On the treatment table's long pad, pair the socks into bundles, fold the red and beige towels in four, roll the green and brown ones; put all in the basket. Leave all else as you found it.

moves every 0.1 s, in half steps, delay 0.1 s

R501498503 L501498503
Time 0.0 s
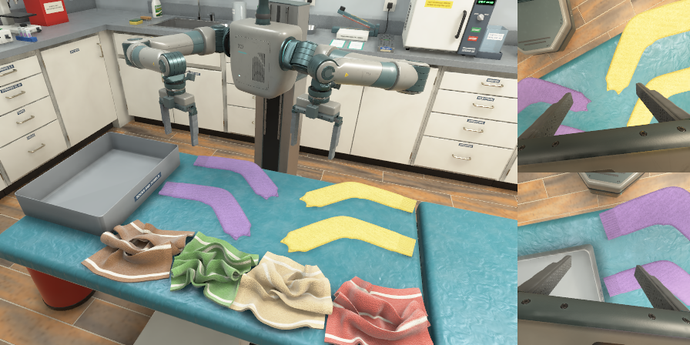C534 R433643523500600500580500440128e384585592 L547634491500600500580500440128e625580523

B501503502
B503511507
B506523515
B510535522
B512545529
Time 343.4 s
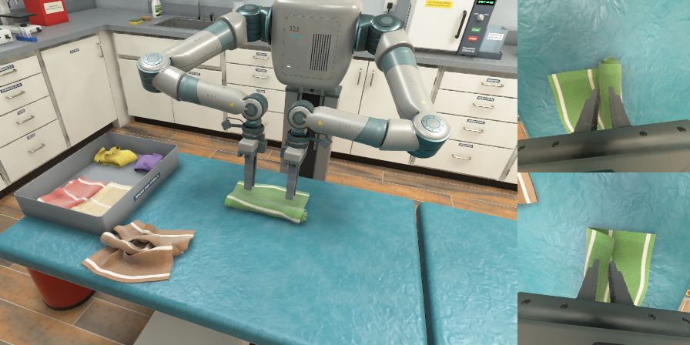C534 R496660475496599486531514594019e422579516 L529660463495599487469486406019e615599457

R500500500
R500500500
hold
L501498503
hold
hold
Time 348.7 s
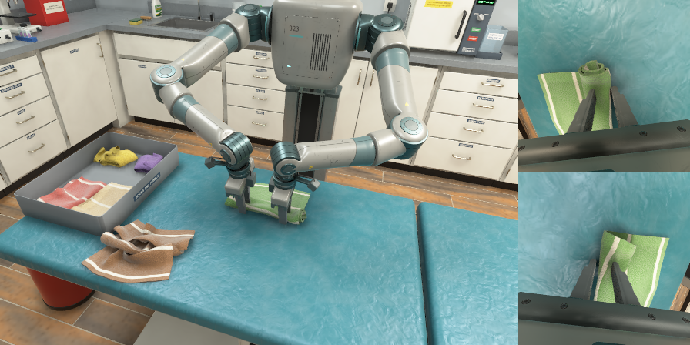C534 R493673466508596525530473592032e432587510 L525674454508596526469527409032e601601458

hold
R499506502499500502495 L503502499498500499495
L503504499
R500506500499500502495 L503504499497498501495
hold
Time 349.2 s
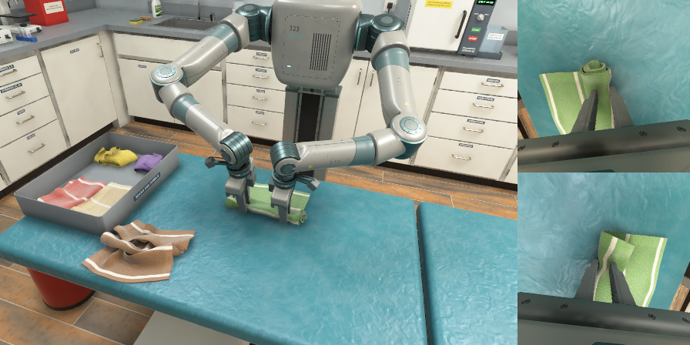C534 R493673466508596526530473592020e432587510 L525673454508596526469527409022e601601458

R499508502497500501495 L504506500498498499495
L504506500498500499500
R497508501497500501495 L504506500498500499495
hold
hold
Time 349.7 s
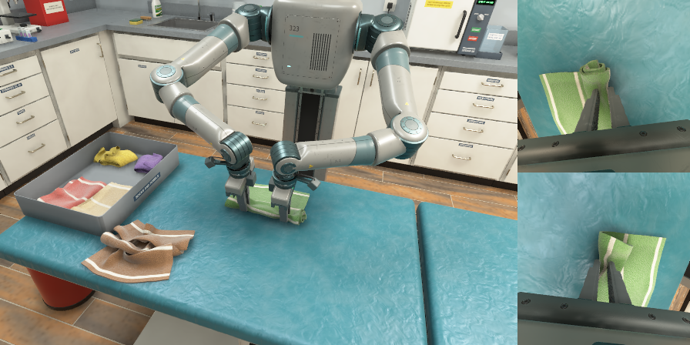C534 R493673466509596525529473592016e432587510 L525673454508596525469526409018e602601458

hold
R499508502499502502495 L503508502500500500495
hold
R499508502499500502505 L503508502498500499505
hold
L504508500498500499505
hold
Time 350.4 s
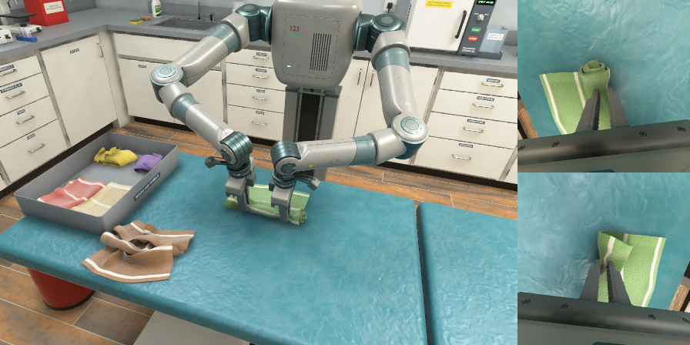C534 R493673466508596525529473592014e432587510 L525673454508597525469526409016e602601458

hold
L503508502498500499505
hold
R499508502499502502505
hold
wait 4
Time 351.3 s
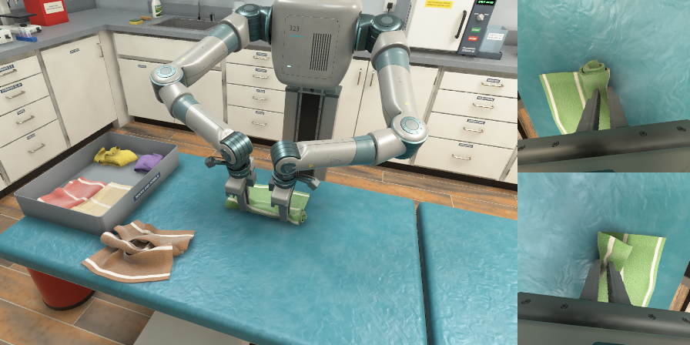C534 R493673466508596525530473592014e432587510 L525673454508597525469526409015e602601458

R495504492497500501500 L503504492
R491498480494500501500e505490492 L498498482497498501500
R486496462491500503500 L492496461492498502500
R482494448487500506505 L487494446486498503505
R480494442484500506500 L485494443483500504500
R483494446481500507500 L485494445481500504505
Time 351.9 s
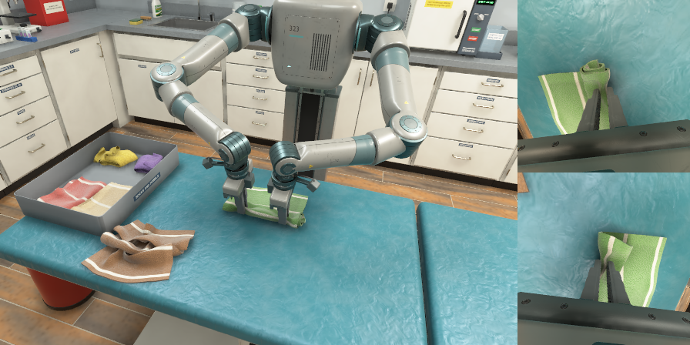C534 R491672460507597521530478593012e433585509 L523672448507597522469523408014e600599457

R487492461478500507505 L488492459477500506500
R492488476473500509500 L495490475473500509505
R493484488470500509505 L499484487470500509500
R496480495467500510500 L500480496470500509500
R500480500467500510505 L502480501470500509505
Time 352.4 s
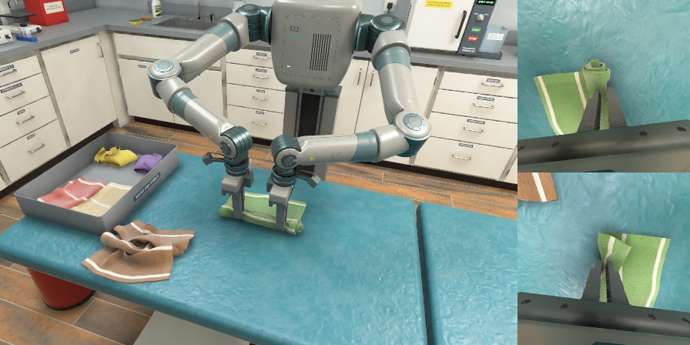C534 R489670453502600506531494595010e431582509 L521670442502600506468506405013e602597456

R501480506469500511500 L502480504470500509500
R504480512470500509505 L505482510470500509500e534496498
R504480517470500509500 L506482516470500509500
R506482520470500509500e481494514 L507482522469500511500
R506486523469500511500 L508486524470500509505
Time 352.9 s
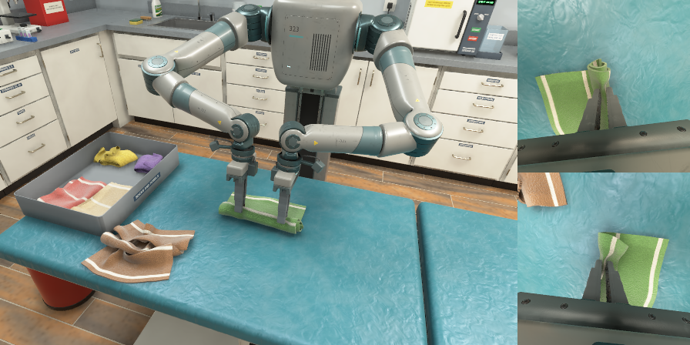C534 R489667454495599484531516594009e426580513 L521667443495599485469484406012e609597456

R507490526469500511500 L510490525470500509500
R509494527470500509500 L510494525470500509500
R508496529470500509505 L509496527468500508500
R508496529470500509500 L510496528468500508500
R509496530469500511500 L511496531468500508500
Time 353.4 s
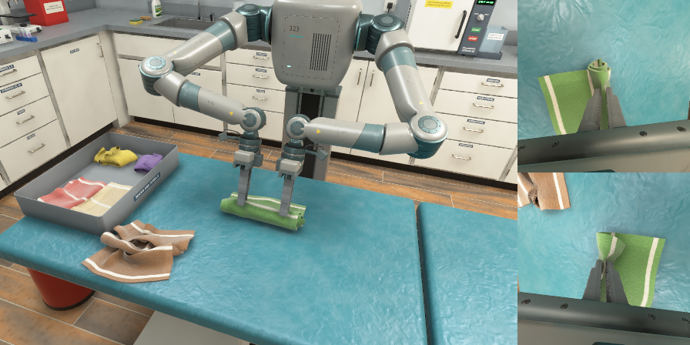C534 R490665459488593465529537588009e423581516 L523665448488593465470463412012e614599457

R511496531469500511500 L511498531470498509500
R511500531469500511500 L511500531470498509500
R510502533470500509500 L511502531470500509505
R510504533470500509500e516544505 L512504534469500511500
R512508536470502509505e518548505 L512508536469500511500
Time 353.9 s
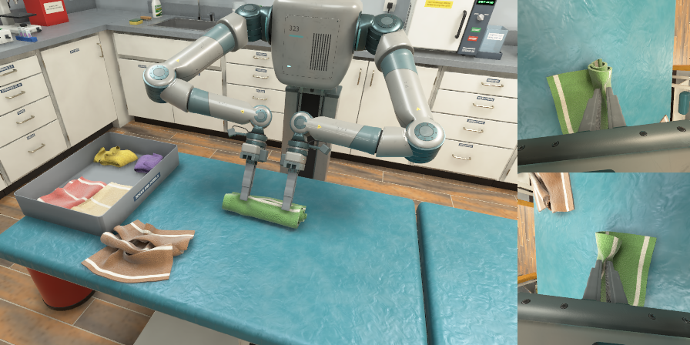C534 R492666466482581445525558577009e424590518 L525665454481581445474442423011e617607461

R513514539469502511500e526556505 L513514539470500509500
R513518542470500509500e530562510 L514518540470500509500
R513522539473500509500e527560510 L513522539474500507500
R510520535478500507500e524552511 L510522535478500507500
R508516524485500505500e517534506 L508516524
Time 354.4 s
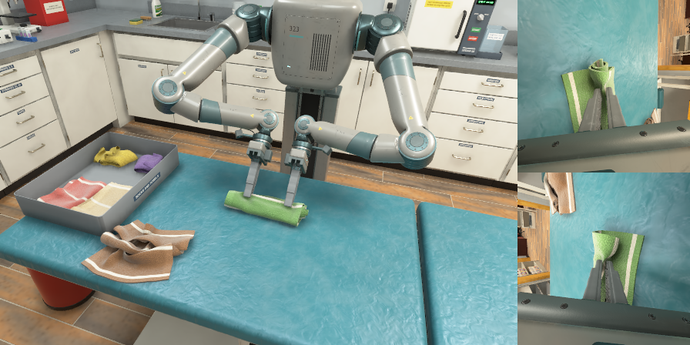C534 R495669473477568430521573565009e429601520 L528669461476568431478427435011e617616466

hold
L503504507497500501500
hold
hold
R501500503
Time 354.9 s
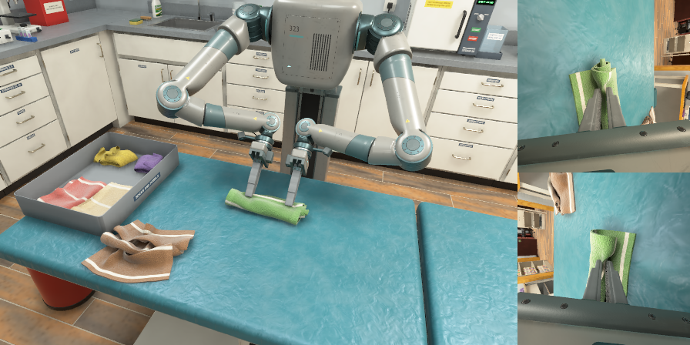C534 R495670474476565428520576562009e430604520 L528670463475565429479424438011e617618468

R501500503503500499514 L501500503501500498513
R501500503506500499500 L501500503507500497500
R501500503509500497500 L501500503510500495500
R501500503509500497500 L502498501509500497500
hold
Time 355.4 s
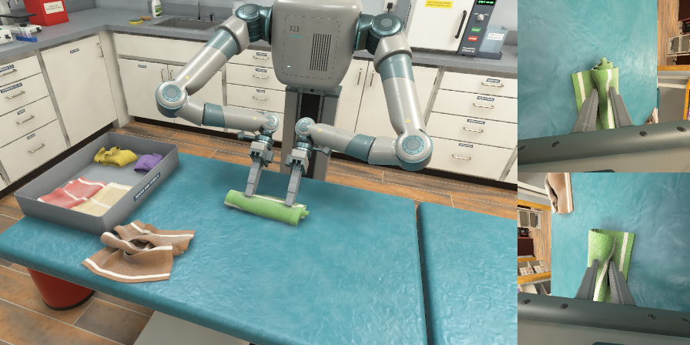C534 R495671475477568430521574564023e430603520 L528670463477568431478427435024e616617467

hold
hold
L499500502
hold
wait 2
R503496507507500497500 L503496507508500498500
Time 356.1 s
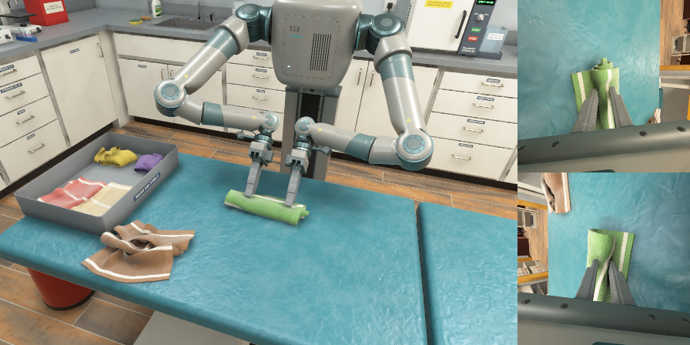C534 R495671475477569432521572566023e429602520 L528671463477570432478428434024e617617467

R504492512515500495500 L504492512515500495500
R505486518524500492500 L506486516524500492500e499476483
R506482520533500490500 L506482520533500490500e499468480
R507478519538500489500 L507478519536498488500
R505474518539500487500 L505474518539498487500
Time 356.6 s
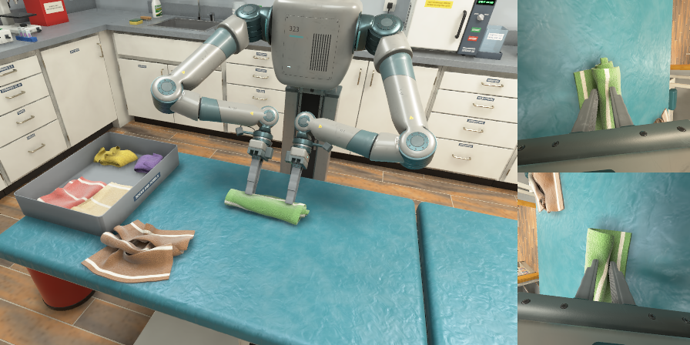C534 R496669477481580444525559576023e427597519 L529668466481581444474441424024e617613464

R506474516539500487500 L506474516539500487500
R505476515539500487500 L505476515541500488500
R505480515541500488500 L505480515541500488500
R506482513539500487500 L505482515539500487500
R504486512535500490500 L504486512535500490500
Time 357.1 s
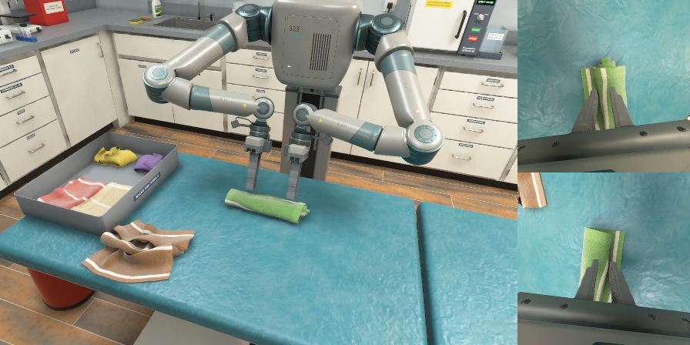C534 R497665480488593465529537588023e424589518 L530665468488593465471464412024e617607461

R505488510528500490500 L502488511528500490500
R503492507519500493500 L502492508519500493500
hold
hold
hold
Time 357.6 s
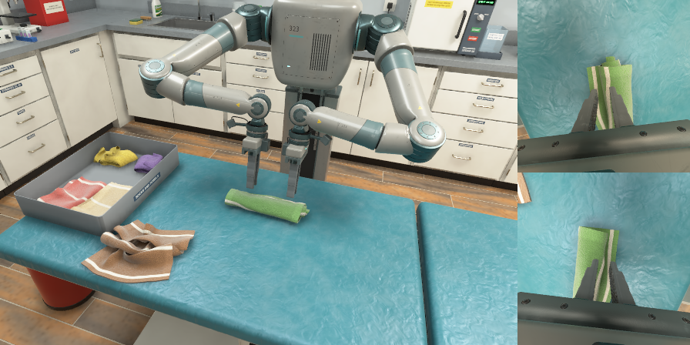C534 R498663481493598480530521593023e422584518 L530663470494598481469480407024e615604459

hold
R514510504508500498492 L506510506508500498492
R524524506518500495500 L511524512517500496500
R526540507520500494500 L513540513520500494493
R517548506518500495494e516520494 L510548511518500495500
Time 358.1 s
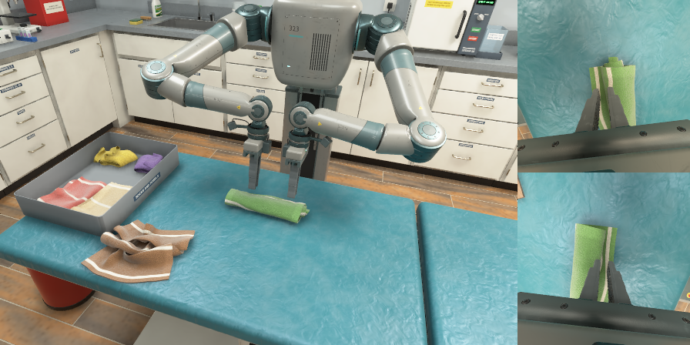C534 R500665482495599485530515594015e423585517 L531665470495599485469485406008e616605460

R508554505 L505554508511500498497
R502554504504500498497 L502552504506500499500
R501540503501500498500 L501538503
L501522503
hold
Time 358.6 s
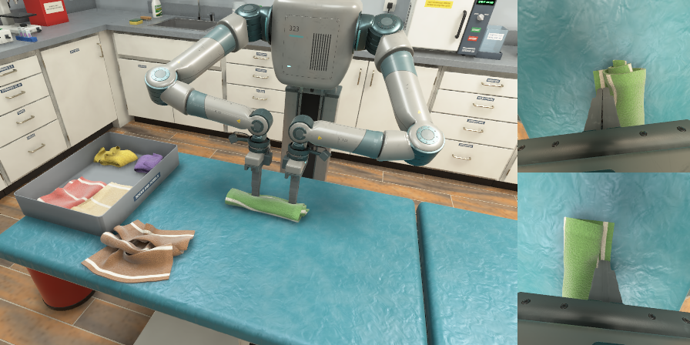C534 R501675482497600491531509595000e426590517 L532675471497600492469492405000e617609462

hold
hold
R500504500500500500537 L500504500500500500540
L500502500500500500540
L500502500500500500538
hold
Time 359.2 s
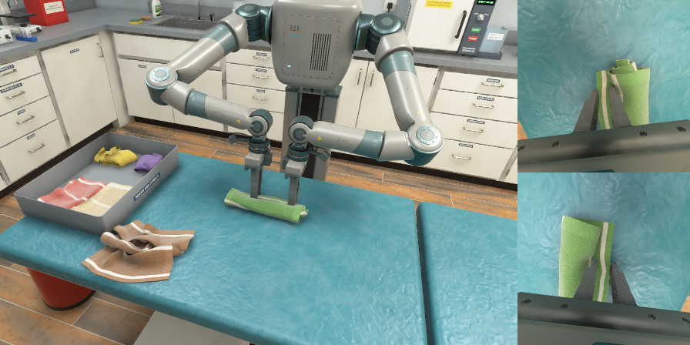C534 R501675481497600491531510595037e426590517 L532675471497600492469491405042e617609462

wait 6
R500496507 L501494503
R499488509 L501486503
R493484510 L496482502
R488480511 L493480500
L493484500
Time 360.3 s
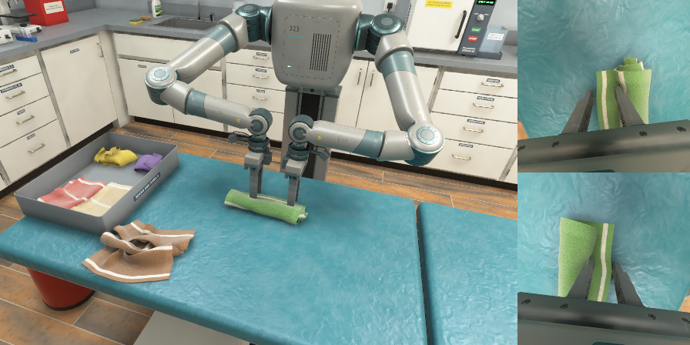C534 R501674482497600491531509595037e425590517 L532674471497600492469491405043e617608462

L496490502
hold
hold
hold
R490498501500500500492 L497498498500500500492
R481498500 L492498497
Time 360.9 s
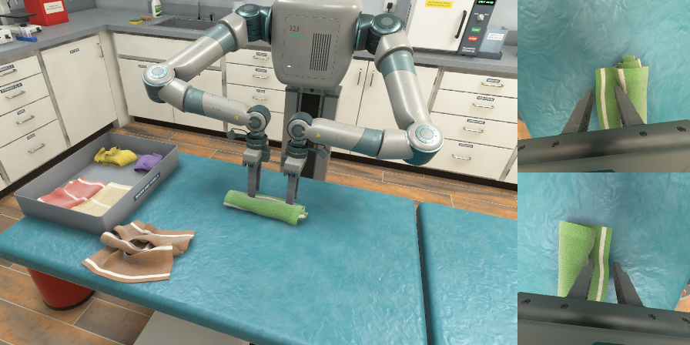C534 R500672483497600491531509595037e424589518 L531672471497600492469491405043e616608461

R472500499500500500492 L487500494500500500492
R471502498 L485502490
R474506495500500500492 L488506490500500500492
R483510494 L490510489
R490514493500500500495 L495514492500500500492
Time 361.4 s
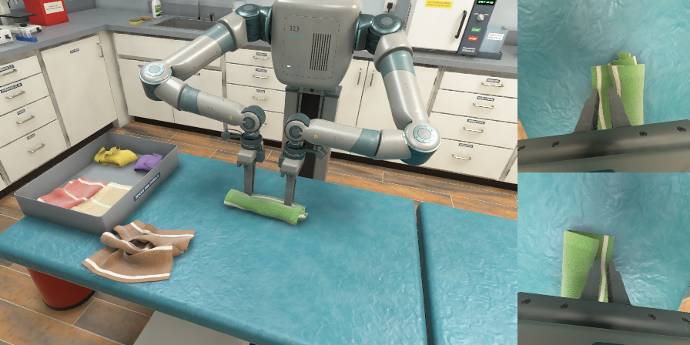C534 R495673483497600491531509595013e421588521 L529672470497600492469492405019e614608461

R496518495 L497518493
R499514497500500500497 L499514497500500500496
hold
L500504500500500500497
hold
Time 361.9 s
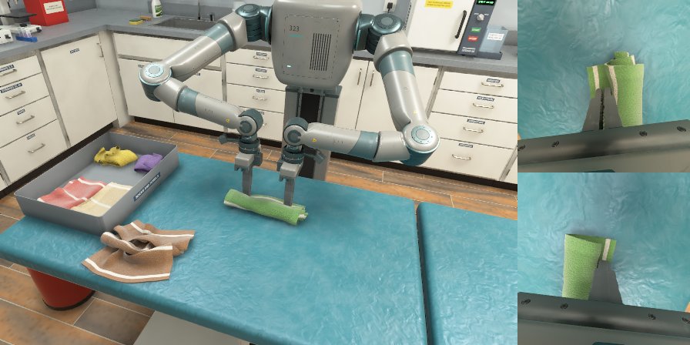C534 R493675482497600492531509595000e420589521 L528675468497600492469492405000e614608462

L500502500
hold
R502504501500500500526 L500502500500500500522
hold
R501504503
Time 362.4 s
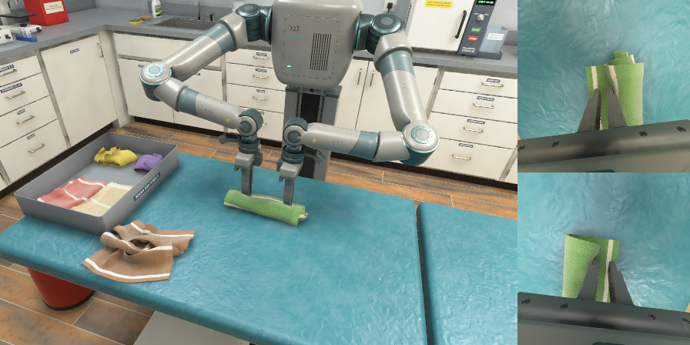C534 R493675481497600491531509595026e420588521 L528675468497600492468492405022e613608462

hold
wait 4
R508494505500500500509 L504492505498500499516
R516480505 L507478507500500500500
R518460505504500500500 L506458506503500499500
R516440498508500498500 L504438500508500498500
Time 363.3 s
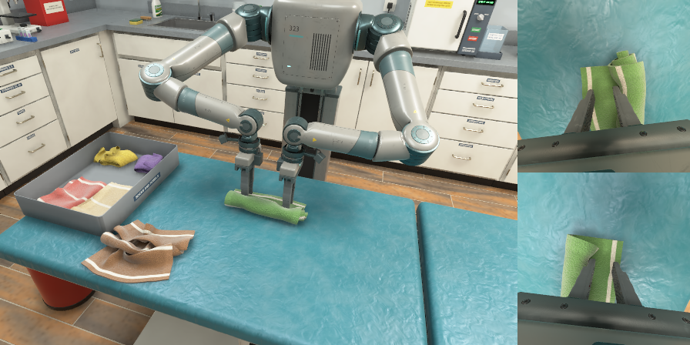C534 R495674481498600492531508595035e421588520 L528673469498600493468492405038e614607461

R507432490514500497500 L500432493512500496500
R498438482519500493500 L495436482519500493500
R490454467526500493500 L491456470524500492500
R487470458530500491500 L487472458531500489500
R486484448534500488500 L484486447534500488500
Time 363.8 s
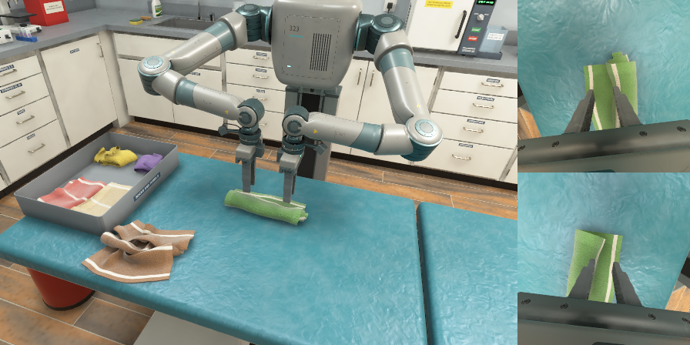C534 R495663479500600501531499595035e421582517 L528663466501600501468502405038e611602458

R485492443534500488500e536492466 L482492443535500490500
R484508444531500489500e542500465 L482506443532500492500
R484524447527500491500 L483524449527500491500
R489544462519500493500 L487542461519500496500
R493556478512500496500 L493556478512500496500
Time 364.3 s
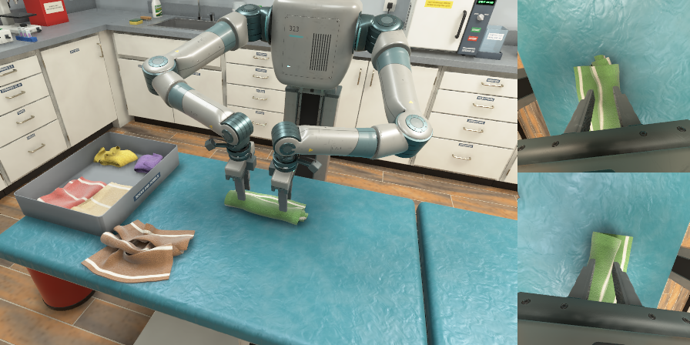C534 R492663468507597524530475592035e428580511 L524663455508597524469526408038e602598457

R497558493 L498558492
R500550500 L500550500
R502534504500500500500 L502534504e494510506
hold
R501510503
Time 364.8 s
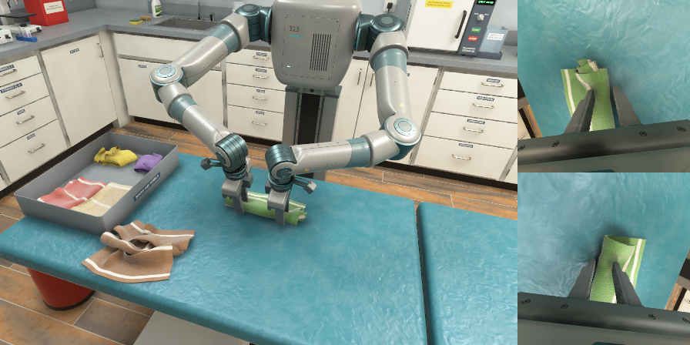C534 R491673465510595529529469590035e433586509 L523672453510595530470532410038e597602458

hold
hold
hold
hold
hold
R501504503499500502495 L500506500499500502495
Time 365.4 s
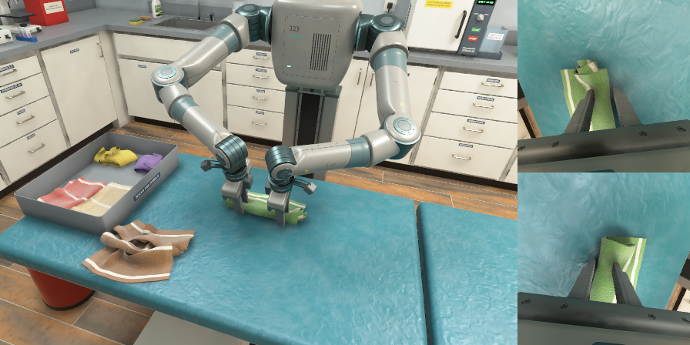C534 R491673465510595530529469590035e433587509 L523673453510595530470532410038e597601458

hold
R499506502499500502495 L502506501497498501495
hold
R500506500497500501495 L503506499497500501495
hold
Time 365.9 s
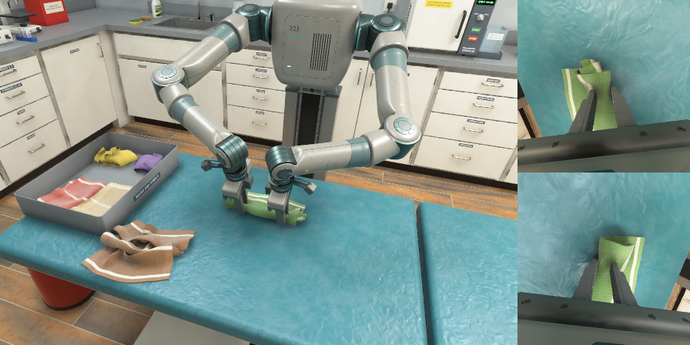C534 R491673465510595530529468590024e433587509 L523673453510595530470532410026e597601458

R499506502497500501495 L501506498497500501495
hold
R499508502499502502495 L501506498497498501495
hold
R497508501499500502495 L503508499498500499495
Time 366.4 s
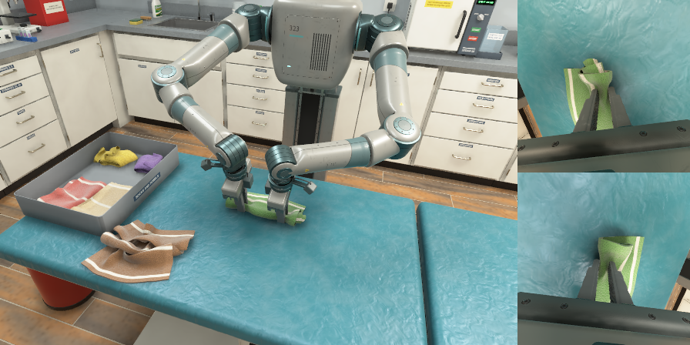C534 R491673465510595530529469590019e433587509 L523673453510595530470532410020e597601458

hold
hold
hold
R499510502499500502495 L503508499497500501495
hold
R499510502499500502505
